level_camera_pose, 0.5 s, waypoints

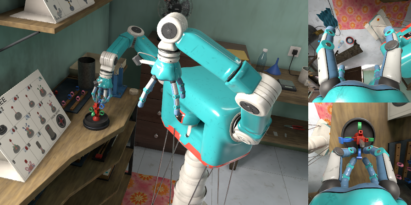R -187 748 1279, -13 97 -21, -42 14 90, 25, tips 0 -20 123, 20 0 123, 0 19 123, -20 0 123. L 70 419 759, 0 100 0, -52 0 86, 126, tips 0 73 123, 73 0 123, 0 -73 123, -73 0 123. Base. Camera 1679, 5 49 87, 99 -10 0
R453687570487597479458514590025t500500500i500500500m500500500r500500500 L517605440500600500448500586126t500500500i500500500m500500500r500500500 B500500500

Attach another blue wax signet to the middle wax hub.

R453683571486597480454512588041t500492500i508500500m500508500r492500500
